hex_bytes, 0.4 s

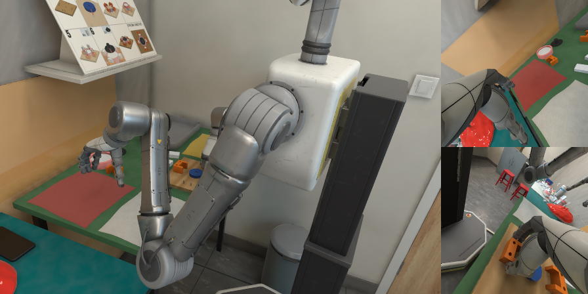R 34 659 1035, 1 100 0, -34 0 -94, 47, tips 13 19 134, 26 82 135, 7 82 135, -11 47 60. L -272 500 742, 0 100 0, 87 0 -50, 104, tips 9 10 133, 25 -112 135, 6 -113 135, -11 -113 131. Base. Camera 696, 5 46 89, 100 -10 0

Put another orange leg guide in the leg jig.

8008008008008008008388096D582F81A8AA81B80289F82B800800800800800800800800800000800800800800800800800800800800800800800800800
